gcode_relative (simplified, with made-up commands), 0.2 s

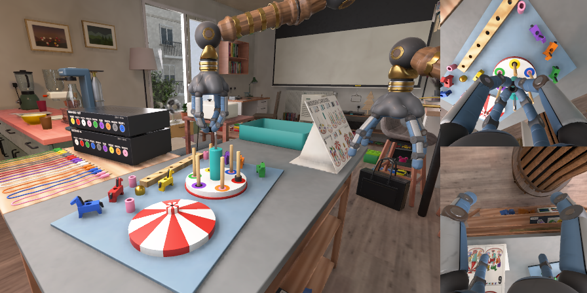R 408 10 130, 0 0 -100, 0 100 0, 195, tips 0 -110 179, 109 0 179, 0 109 179, -109 0 179. L 515 562 191, 0 0 -100, 85 -52 0, 16, tips 0 16 178, 19 0 178, 0 -20 179, -18 0 178. Base. Camera -259 548 346, 96 -3 -28, -3 -100 0

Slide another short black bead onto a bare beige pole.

T1 G91 G1 X0.0 Y0.3 Z0.1
T2 G91 G1 X4.3 Y-0.5 Z-25.6 A0.0 B0.0 C0.0 S1.7
